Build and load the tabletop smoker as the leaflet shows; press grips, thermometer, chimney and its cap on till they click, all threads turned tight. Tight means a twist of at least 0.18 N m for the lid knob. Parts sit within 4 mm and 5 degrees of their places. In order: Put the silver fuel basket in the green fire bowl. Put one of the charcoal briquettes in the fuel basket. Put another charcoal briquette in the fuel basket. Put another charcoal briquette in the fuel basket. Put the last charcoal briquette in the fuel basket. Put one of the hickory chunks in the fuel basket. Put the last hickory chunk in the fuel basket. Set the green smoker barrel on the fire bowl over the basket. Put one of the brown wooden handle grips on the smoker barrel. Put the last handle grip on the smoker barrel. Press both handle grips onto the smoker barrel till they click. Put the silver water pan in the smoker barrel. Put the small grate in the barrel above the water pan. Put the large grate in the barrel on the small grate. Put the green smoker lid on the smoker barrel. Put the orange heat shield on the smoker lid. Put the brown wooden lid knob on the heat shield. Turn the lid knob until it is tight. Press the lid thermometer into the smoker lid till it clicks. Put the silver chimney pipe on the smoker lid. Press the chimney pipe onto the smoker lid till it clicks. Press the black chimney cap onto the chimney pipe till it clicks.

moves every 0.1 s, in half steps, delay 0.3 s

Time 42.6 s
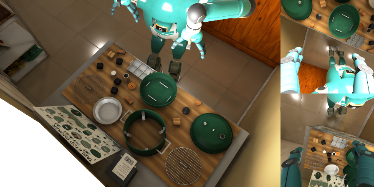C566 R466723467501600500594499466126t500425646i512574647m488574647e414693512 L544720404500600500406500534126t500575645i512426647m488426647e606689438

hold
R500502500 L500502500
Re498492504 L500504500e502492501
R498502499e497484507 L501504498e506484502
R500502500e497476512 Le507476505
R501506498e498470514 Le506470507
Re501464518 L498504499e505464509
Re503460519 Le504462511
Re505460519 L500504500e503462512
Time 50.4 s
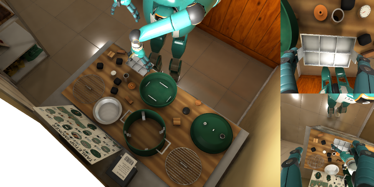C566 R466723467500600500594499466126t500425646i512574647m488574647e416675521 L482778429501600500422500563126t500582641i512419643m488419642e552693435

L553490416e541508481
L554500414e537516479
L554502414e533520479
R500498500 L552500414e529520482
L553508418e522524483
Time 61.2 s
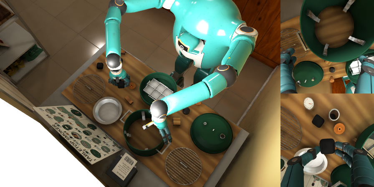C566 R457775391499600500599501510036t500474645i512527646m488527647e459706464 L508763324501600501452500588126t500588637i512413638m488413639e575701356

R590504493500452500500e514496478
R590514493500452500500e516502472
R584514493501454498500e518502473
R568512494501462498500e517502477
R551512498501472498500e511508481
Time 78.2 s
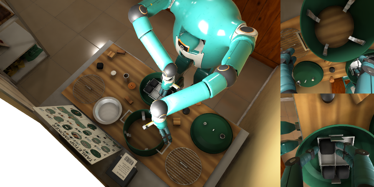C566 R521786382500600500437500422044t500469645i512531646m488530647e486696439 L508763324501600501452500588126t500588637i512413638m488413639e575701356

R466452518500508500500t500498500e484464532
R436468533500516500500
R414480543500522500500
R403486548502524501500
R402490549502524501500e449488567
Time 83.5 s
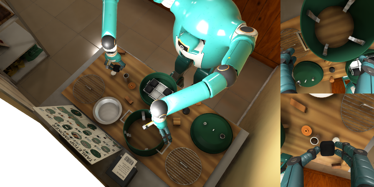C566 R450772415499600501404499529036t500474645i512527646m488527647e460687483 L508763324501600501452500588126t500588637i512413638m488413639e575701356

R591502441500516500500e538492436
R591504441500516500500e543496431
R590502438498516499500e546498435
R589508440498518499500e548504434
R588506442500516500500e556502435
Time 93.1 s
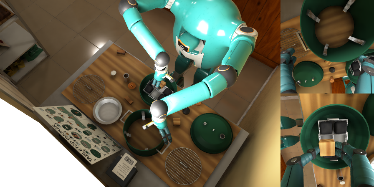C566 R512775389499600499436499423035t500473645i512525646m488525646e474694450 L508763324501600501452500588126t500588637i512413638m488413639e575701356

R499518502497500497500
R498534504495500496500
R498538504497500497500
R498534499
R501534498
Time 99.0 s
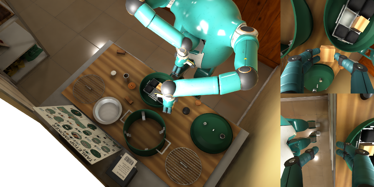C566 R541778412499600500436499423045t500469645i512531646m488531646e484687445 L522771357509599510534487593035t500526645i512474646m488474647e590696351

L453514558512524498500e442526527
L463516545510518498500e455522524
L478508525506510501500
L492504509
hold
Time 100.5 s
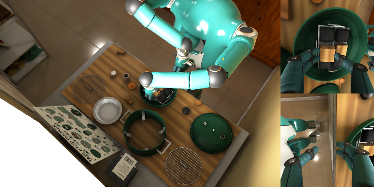C566 R541778412499600500436499423045t500469645i512531646m488531646e484687445 L504782380516597520560474576035t500526645i512474646m488474647e567707359

Lt500503500i500496500m500496500
Lt500504500i500496500m500495500
Lt500505500i500495500m500494500
Li500496500m500496500
hold
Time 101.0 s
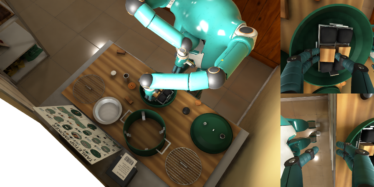C566 R541778412499600500436499423045t500469645i512531646m488531646e484687445 L504785380516597520560474576040t500529646i512472647m488472647e567709359

L500496500
L500474500
L500452496499496502500t500496500i500504500m500504500
L502442475492486503500t500488500i500512500m500512500
R497498497500498500500t500503500i500496500m500497500 L505442454488472503500t500488500m500512500e527454498
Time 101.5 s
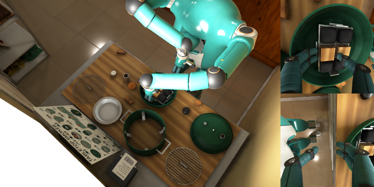C566 R541778412499600500436499423045t500469645i512531646m488531646e484687445 L504785380516597520560474576050t500534645i512467647m488467647e567709359

R482486481498488504500t500510500i500489500m500489500 L506442431482460507500t500498500i500502500m500502500
R464470463495478507500t500503500i500498500m500498500 L505444417480452511500t500494498i500505499m500505499
R449462447494468508500t500501500i500498500m500499500 L506456409482448512500t500498500i500501500m500501500
R440458437493460510500t500504500i500496500m500496500 L507464403481446514500t500492499i500506499m500506499
R433460432495458511500t500504500i500495500m500496500e489500510 L506476400482446516500t500490497i500508498m500508498
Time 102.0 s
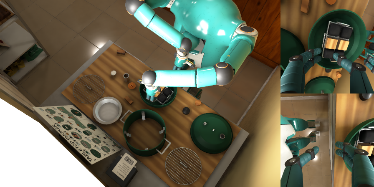C566 R539777410498600499439498421039t500471645i512527646m488528646e483687446 L505770371509599513545484588030t500524646i512477647m488477647e573698358

R432464429494458513500i500495500m500496500e493500506 L507486398483448519500t500499500i500501500m500501500
R431470429494458515500i500499500m500499500e494508499 L508496397485448520500t500503501i500499501m500499501
R431476429496458515500t500506499i500495499m500495499e495512496 L508500397489448521500
R429480428498458514500t500501500i500499500m500499500e499514493 L507498398490450524500t500503501
R429486428497456516500t500506499i500495499m500496499e501516487 L509500399492450525500
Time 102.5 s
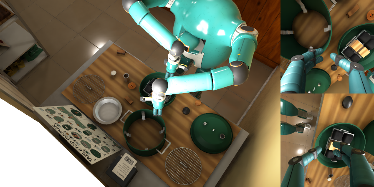C566 R523766393491599492471490405028t500477645i512521647m488522646e480687449 L506762344493600497498503600016t500515643i512483645m488483645e585693355

R429492426497458516500t500499501i500501501m500500501e503520484 L508502401493452525500
R428496425499458517500e504526480 L507504407494456524500
R428498425499458517500e509526478 L504496425495466522500
R429502428499460517500i500501500e511528474 L503502447497474516500
R427502427501460518500e516532472 L501502472499486508500
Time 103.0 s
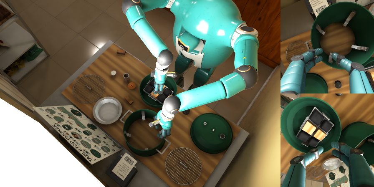C566 R503762374482597485511487401020t500482645i512518646m488519646e479692446 L508762316477596482451505587023t500521645i512480647m488480647e592695351

R427502427501460518500e521536467 L501502492
R435498433501464518500e525532467
R443502441501470518500e527534468
R455502452501476513500e527528472
R469498467500482511500
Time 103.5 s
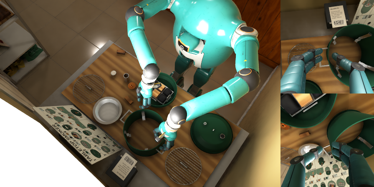C566 R483761353474594478548493413023t500479646i512520647m488520647e483700439 L508761304470592474434500575023t500521645i512480647m488480647e594697349

R483498484499490506500 L500498500
R495502496
hold
hold
R501514503 L494514499
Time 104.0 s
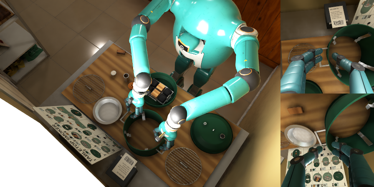C566 R472761343469591474565500424023t500479646i512520647m488520647e489707433 L509761304470592474434500575023t500521645i512480647m488480647e594697349

R502528505 L488528497501500503500
R500534504 L490534498
R499528502 L496530498
R502526501 L498530499
R502526501t500504500i500495500m500495500 L500528500t500497500i500504500m500504500e493506501
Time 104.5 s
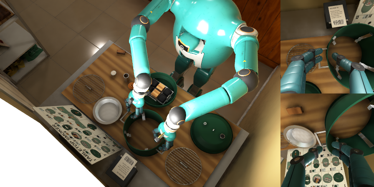C566 R473764343469591473565500424023t500479646i512520647m488520647e488708433 L507764304469592475434499575024t500521645i512480647m488480647e593699349

R500520500t500505500 L500518500t500496500i500505500m500505500
Rt500505500i500495500m500494500 Lt500496500i500505500m500505500
R500504500t500505500i500495500m500494500 Lt500496500i500505500m500505500
Rt500505500i500495500m500494500 L500500500t500496500i500505500m500505500
Rt500505500i500495500m500494500 L500500500t500496500i500505500m500505500
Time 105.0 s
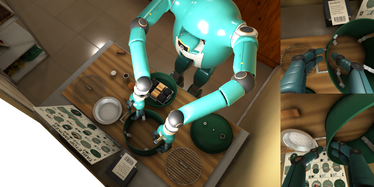C566 R473771343469591473565500424018t500482646i512517647m488517647e487711433 L507771303469591474434499575019t500519645i512483647m488482647e592701349

Rt500505500i500494500m500494500 Lt500496500i500505500m500506500
Rt500505500i500494500m500494500 Lt500496500i500505500m500506500
Rt500505500i500494500m500495500 Lt500496501i500505500m500506500
Rt500507497i500495498m500494497 Lt500496501i500505500m500502500
Rt500520489i500485492m500484492 Lt500495500i500500499m500500499
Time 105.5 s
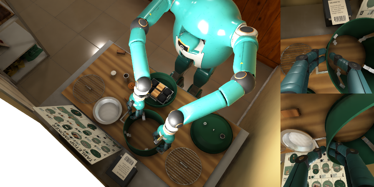C566 R473771343469591473565500424003t500489646i512510647m488509647e487711433 L507772303469592475434499575006t500513645i512489647m488489647e592701348

Rt500531479i500477486m500475485 Lt500493497i500506497m500507497
Rt500532476i500474484m500473483 Lt500481488i500517491m500518491
Rt500533477i500473484m500472483 Lt500471479i500527485m500527485
L499500502t500469477i500528483m500529483
Li500527484
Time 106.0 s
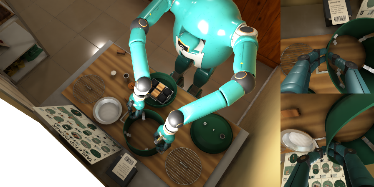C566 R472771343469591473565500424000t500492645i512507647m488507647e487711433 L507772303469592475434499575000t500508646i512491647m488492647e592701348

hold
L499498502t500470479
hold
R502486501 L499486502
R503464499 L499464502
R501440498 L499438502
R500424500 L499424502
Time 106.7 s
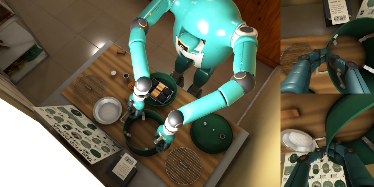C566 R472771343469591473565500424000t500493645i512506646m488506646e487711433 L507772303469592474434499575000t500507644i512494646m488494646e592701349

R503414508 L502412510
R507402518e504442515 L506400522
R514414539 L512414542
R522446566 L520448570
R528474586502500501500 L525476589
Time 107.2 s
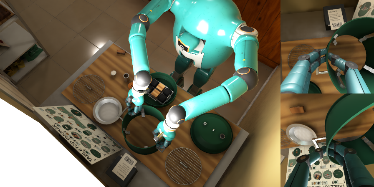C566 R472756344469591473565500424000t500493645i512506646m488506646e488704434 L507757304469592475434499576000t500507644i512493646m488494646e593695350

R531486600 L527488603e548456514
R535492606e452454582 L529494610e543456521
R535496611e461458581 L532498614e540460519
R536494609e468464580 L532496614502498501500e535464519
R536498609e471472577 L531498616e528468521
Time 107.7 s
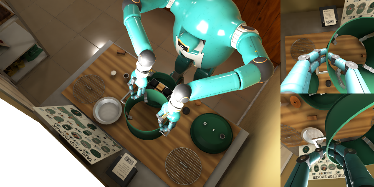C566 R478743362468591473565501424000t500493645i512506646m488506646e478690449 L512744322469591474434499575000t500507644i512493646m488494646e604683354

R535498606e475476574 L530498613502500501500e522470520
R532498599e480482566 L527500603e515474520
R527496584e486484557 L524498591e509476519
R521496561 L518496569
R517498542 L513498547
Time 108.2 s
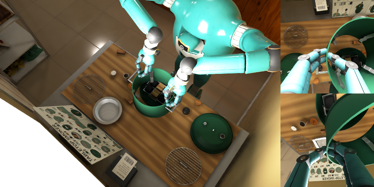C566 R486743391468591473565500424000t500493645i512506646m488506646e469681470 L521744351470591473433500575000t500507644i512493646m488494646e612674359

R511498520 L505498524
R504496506500498500500
L498498504
R503498499500500500500
hold
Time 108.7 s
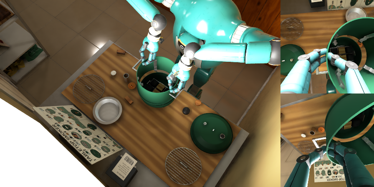C566 R491743406468591474565500424000t500493645i512506646m488506646e466678481 L526744366470591473433500575000t500507644i512493646m488494646e613670363

hold
R506514496498500499500 L502512501500500500500
R509532495499498497500 L506528501
R507536494 L504534500
R503530497 L502528501500500500500
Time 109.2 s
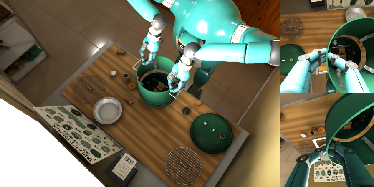C566 R491744406468591473565500424000t500493645i512506646m488506646e466678481 L526744367470592474434500575000t500507644i512493646m488494646e613670363

R503516499 L501516503
hold
L499500502
hold
hold
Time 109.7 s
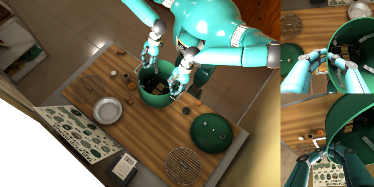C566 R492751406469591473566500424000t500493645i512506646m488506646e465682478 L527751366471592473433501575000t500507644i512493646m488494646e612672361

R501500498 L498500499
R503502499500502500500t500525484i500480489m500479488 L498502499502500501500t500477485i500521489m500522489
R502504501t500509496i500493497m500492497 L498504499t500492496i500508497m500508497
R502504501t500499500i500501500m500501500 Lt500501500i500499500m500499500
Rt500498500i500502500m500502500 L500502500t500502500i500498500m500498500
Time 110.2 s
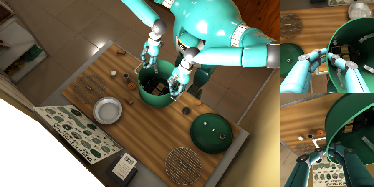C566 R492751406469591473565500424000t500493645i512506646m488506646e465682478 L527752366471592473433500575000t500507644i512493646m488494646e612672361

R501502498t500498500i500503500m500503500 Lt500502500i500497500m500497500
Rt500497500i500504500m500504500 Lt500503500i500496500m500496500
Rt500490500i500511500m500511500 Lt500511500i500489500m500489500
Rt500488499 Lt500509500i500491500m500490500
Rt500493500 Lm500493500
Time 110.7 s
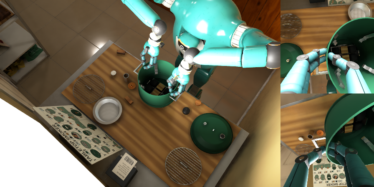C566 R492752406469591473565500424003t500489646i512509646m488509647e465682478 L526752366470592474433500575002t500510645i512491647m488491647e611672361

Rt500498500
L503498499
Rt500501500 Lt500501501
hold
hold
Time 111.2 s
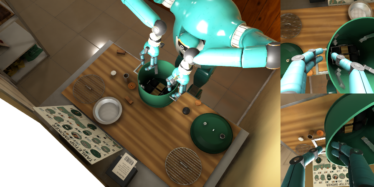C566 R492752406469591473565500424023t500479645i512519647m488519647e465682477 L527753366470592474433500575021t500519645i512481647m488481647e611673361

R500474500 L500472500e506488511
R495452496501500498500t500496500i500505500m500504500e509480515 L501448494501500498500
R478452480504498495500t500488500i500513500m500513500e507486509 L513444469504500495500
R458468456508498492500t500480500i500521500m500521500 L528458440508500491500
R441488435511498490500t500481500i500519500m500519500 L537474414511500485500
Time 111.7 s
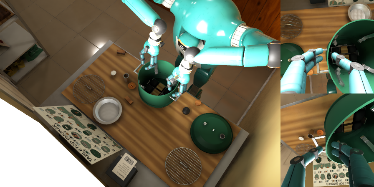C566 R492749405469591473565500424023t500479645i512519647m488519647e465681478 L527749365471592474433500575022t500520646i512481647m488481647e612672361

R429498422514498488500 L542484398513500484500
R426500420514496487500 L545492395513500484500
R428504423513496486500e511534433 L548500399513500484500
R432524429513496484500e516542426 L546516402512500481500
R440550437516496483500e519556421 L543536405512500481500
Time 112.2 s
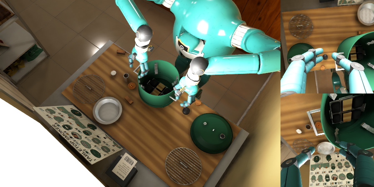C566 R478743391479596482566501425065t500458646i512541647m488540647e465684473 L536740346481597483433499575022t500520646i512481647m488481647e621675359

R457578458515496485500e513564434 L537554414512500483500
R476594479514498487500e505566452 L532562427511500485500
R491592492512498488500e503558468 L526550446509500489500
R498590499510498487500e500556474 L518540462507500490500
R500570500507498490500 L509520480
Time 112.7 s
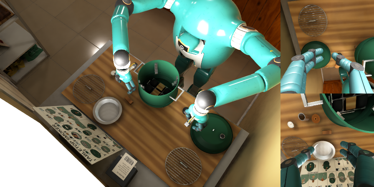C566 R464756376495600496570501428067t500457646i512542647m488541647e469698454 L548749321496600496433500575022t500520646i512481647m488481647e620684353

R498550499505498493500 L502506494
R500528500
L500500500500500500500
L500500500
hold
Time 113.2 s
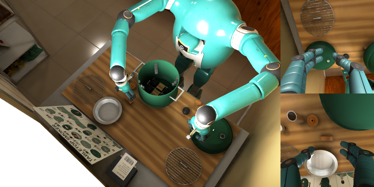C566 R464775376505600504571500430067t500457646i512542647m488541647e470711447 L551756314501600500434501575022t500520646i512481647m488481647e616689350

hold
hold
R497510501507506494500
R497526503511510490500
R497552501508508492500
R497568501
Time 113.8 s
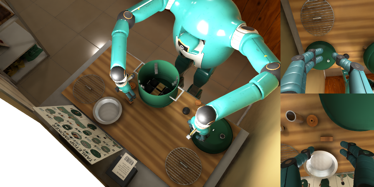C566 R464776376505600505571500429068t500457646i512542647m488541647e470712447 L551756314501600500434501575022t500520646i512481647m488481647e616689350

R499566502
R501550503500500500500
R502528501
R500510500
hold
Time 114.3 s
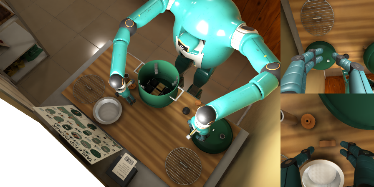C566 R463790376510599509567500426068t500457646i512542647m488541647e471722443 L551756314501600500434501575022t500520646i512481647m488481647e616689350

R500500500
R500502500
R502514501e503500499
R504526502
R506530502500498500500
R504530502t500504500i500496500m500496500
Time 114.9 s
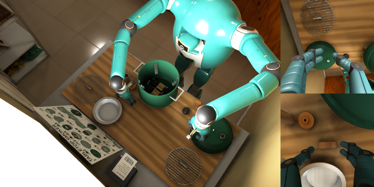C566 R463793376510599509567500426068t500457646i512542647m488541647e471724443 L551756315501600500434501575022t500520646i512481647m488481647e616689350

R502518501t500512500i500488500m500488500
Rt500512500i500488500
Rt500501500i500499500m500499500
Rt500503499i500499499m500498499
Rt500508498i500496499m500495499
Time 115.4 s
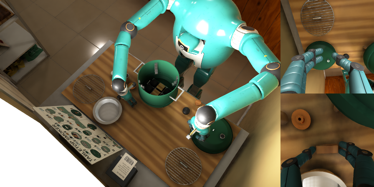C566 R464800377510599509568500427056t500463646i512536647m488536647e472727443 L551756314501600500434501575022t500520646i512481647m488481647e616689350

Rt500512498i500492499m500492499
Rt500510498m500492499
R500500500t500511498i500491499m500490498
R498496499t500511498i500491499
R496474498498498499500
R494446498498494499500
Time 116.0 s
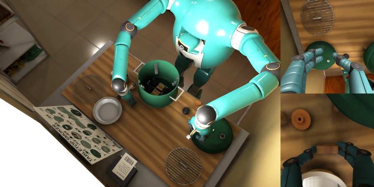C566 R464799377510599509568500427053t500465645i512535646m488535647e472727443 L551756314501600500434501575022t500520646i512481647m488481647e616689350

R489422500497484501500
R487406501497472501500
R484396502497466501500e506444502
R484396502497466501500e511444500
R486394503499466502500e513448499
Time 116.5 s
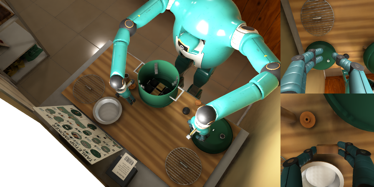C566 R463789376509599508572499431053t500465645i512534647m488535646e471721444 L551756314501600500434501575022t500520646i512481647m488481647e616689350

R489394504499464502500e518452495
R500396500497460501500e523454492
R518394495497456501500e530450491
R544412493499452502500e532456487
R566426487499450502500e530460491
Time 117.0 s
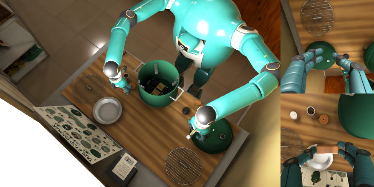C566 R459761377505599509590499457053t500465645i512534647m488535646e473707444 L551756314502600501434501575022t500520646i512481647m488481647e616689350

R586442483499452502500e532462492
R599472484502456501500e532476487
R604484482501460503500
R606492480499464502500
R606502480500466500500
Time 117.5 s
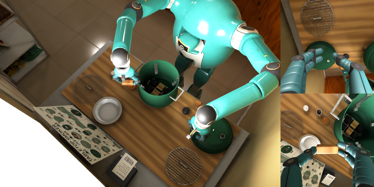C566 R472738375500600508600500500053t500465645i512534647m488535646e481696442 L551756315501600501434501575022t500520646i512481647m488481647e616689350

R606500480500466500500
R606498480502466501500e556492472
R606500480502464501500e563494470
R606500480502466501500e567498470
R604504482503466499500e569504471
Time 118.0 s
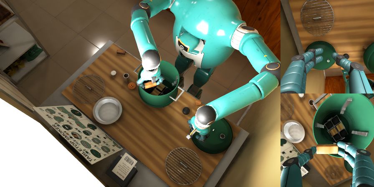C566 R501736370495600508594502534053t500465645i512534647m488535646e491693437 L551756314501600501434501575022t500520646i512481647m488481647e616689350

R592526483503462499500
R576544485502460501500
R547556492502466501500
R519554497502476501500
R504532500500488500500
